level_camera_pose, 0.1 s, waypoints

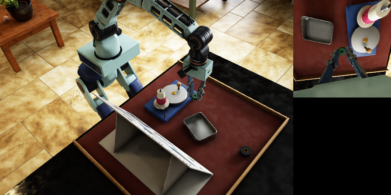R 140 836 777, 0 100 1, -79 0 61, 27. Base. Camera 1853, -6 73 68, 100 8 0
R535709444500600501421500561027 B500500500

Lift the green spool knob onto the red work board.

R539718444500600500428500569021
